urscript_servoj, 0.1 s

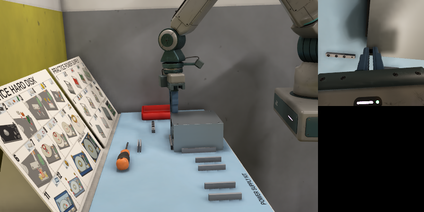R joints -39 39 -37 111 35 42 140, 527 88 110, 0 0 -100, -36 93 0, 7. Torso joints 549. Base. Camera 422 1097 369, 15 -96 -24, -99 -14 -3
servoj([-0.6825, 0.6834, -0.6457, 1.9348, 0.6096, 0.7300, 2.4495])
rq_move(238)
set_torso([0.549])
set_base([0.000, 0.000, 0.0000])

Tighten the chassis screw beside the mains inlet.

servoj([-0.7385, 0.7142, -0.7244, 1.9339, 0.6829, 0.7555, 2.7195])
rq_move(255)
set_base([0.000, 0.000, 0.0005])
